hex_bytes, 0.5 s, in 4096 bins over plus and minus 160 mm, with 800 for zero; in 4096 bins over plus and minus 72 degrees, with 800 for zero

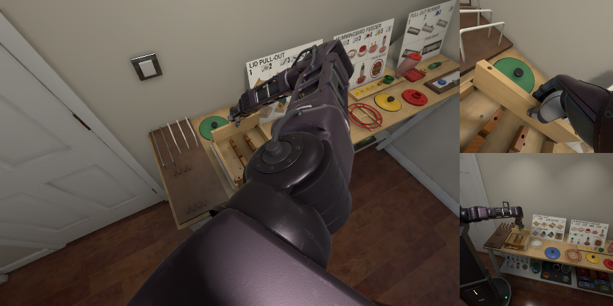R 26 632 528, 4 99 -11, -43 12 90, 9, tips 12 28 105, 19 50 106, 5 50 105, -9 36 47, -19 35 43. Base. Head -56 59. Camera 742, 0 86 51, 100 0 0

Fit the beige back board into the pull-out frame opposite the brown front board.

8087BE88A77C8117FAFFF800800800800800800800800800800800800800800800800800800800800
